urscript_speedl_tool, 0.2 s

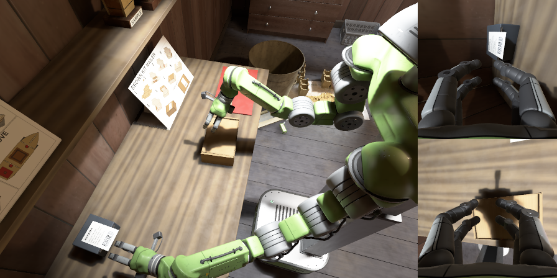R -18 806 627, -39 92 -10, 24 20 95, 30, tips 18 -23 147, 18 23 147, -18 23 147, -18 -23 147. L -317 839 130, -89 37 28, 35 93 -12, 22, tips 19 19 147, 18 -19 146, -18 -19 147, -18 19 146. Base. Camera 996, -2 83 56, 100 3 0

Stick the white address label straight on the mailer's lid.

speedl(in_tool([0.002, -0.002, 0.004, 0.00, 0.00, 0.00]), a=5) # right
rq_move(194) # right
set_thumb([0.000, 0.000, 0.000]) # right
set_index([0.000, 0.000, 0.000]) # right
set_middle([0.000, 0.000, 0.000]) # right
set_ring([0.000, 0.000, 0.000]) # right
speedl(in_tool([-0.003, 0.003, 0.005, 0.00, 0.00, 0.00]), a=5) # left
rq_move(212) # left
set_thumb([0.000, 0.000, 0.000]) # left
set_index([0.000, 0.000, 0.000]) # left
set_middle([0.000, 0.000, 0.000]) # left
set_ring([0.000, 0.000, 0.000]) # left
set_base([-0.002, -0.002, 0.00])
